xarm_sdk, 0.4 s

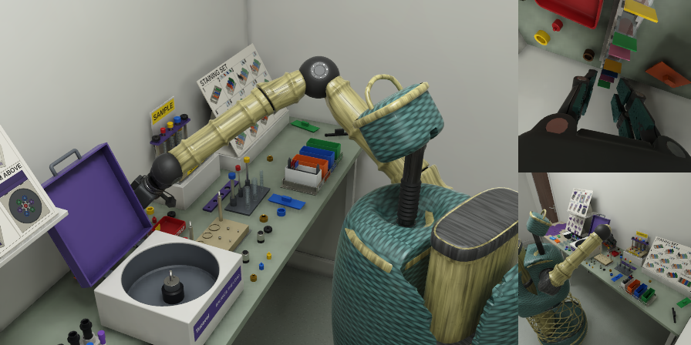R 779 317 908, 57 30 -77, -46 89 0, 36. Base. Camera -598 977 1922, 66 -55 -52, -65 -76 -2
arm.set_servo_cartesian([778.9, 317.5, 907.6, -180.0, 39.8, -152.5])
arm.set_gripper_position(277)
base.move(0.0, 0.0, 0.0)

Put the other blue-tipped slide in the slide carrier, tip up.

arm.set_servo_cartesian([779.1, 317.5, 902.9, -180.0, 39.8, -152.6])
base.move(-0.1, 0.0, 0.0)
